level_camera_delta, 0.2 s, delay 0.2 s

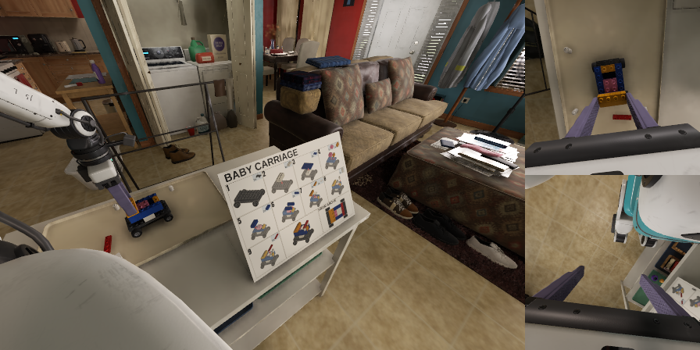R 250 245 -51, 0 100 0, -82 0 57, 128. L -409 425 402, 3 100 2, 63 0 -77, 62. Base. Head 35 38. Camera 530, 0 61 79, 100 0 0

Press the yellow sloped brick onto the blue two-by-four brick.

R500500501500500500500 L501514501497500502490 B500500500
